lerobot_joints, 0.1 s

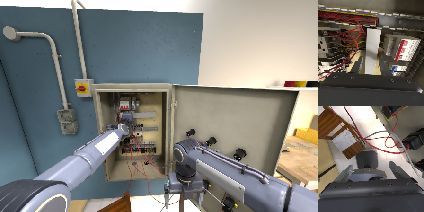R joints -59 10 -32 98 -13 83 30, 361 -114 1162, 0 0 -100, 0 -100 0, 110. L joints -39 31 -34 71 37 -6 50, 725 124 1381, 99 -10 0, 0 0 100, 48. Torso joints 542. Camera 66 -6 1608, 97 -6 -24, -6 -100 0
{"right_j1.pos": -59.1, "right_j2.pos": 10.1, "right_j3.pos": -31.9, "right_j4.pos": 97.9, "right_j5.pos": -12.6, "right_j6.pos": 82.9, "right_j7.pos": 29.7, "right_grip.pos": 100, "left_j1.pos": -39.4, "left_j2.pos": 30.8, "left_j3.pos": -33.8, "left_j4.pos": 71.0, "left_j5.pos": 36.9, "left_j6.pos": -5.6, "left_j7.pos": 49.9, "left_grip.pos": 43, "t1.pos": 542.5}

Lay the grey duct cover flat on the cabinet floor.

{"right_j1.pos": -59.1, "right_j2.pos": 10.2, "right_j3.pos": -31.9, "right_j4.pos": 97.9, "right_j5.pos": -12.5, "right_j6.pos": 82.9, "right_j7.pos": 29.7, "right_grip.pos": 100, "left_j1.pos": -32.5, "left_j2.pos": 30.2, "left_j3.pos": -23.3, "left_j4.pos": 71.6, "left_j5.pos": 30.7, "left_j6.pos": -11.1, "left_j7.pos": 50.8, "left_grip.pos": 43, "t1.pos": 542.4}
